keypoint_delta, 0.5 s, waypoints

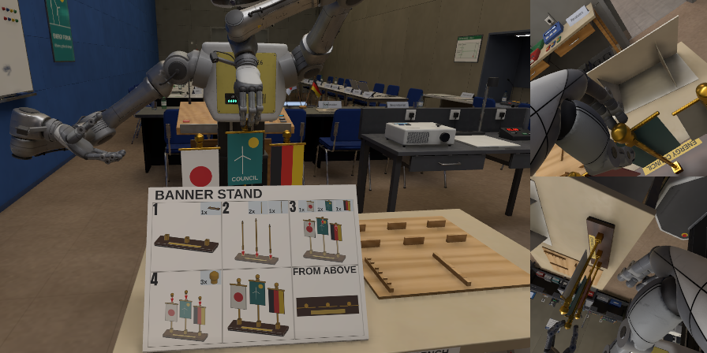R -440 216 1012, 94 -33 -8, 34 93 16, 104, tips 9 -10 133, 25 112 135, 7 113 135, -11 113 131. L -54 159 1002, -1 100 1, -25 -1 97, 32, tips 15 -27 134, 25 -74 135, 6 -76 136, -11 -75 132. Base. Camera 509, 1 31 95, 100 -2 0

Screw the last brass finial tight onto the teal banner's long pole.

R501500500 L498499500470501457537500539t500500500i500499500m500500500r500499500 B500500500
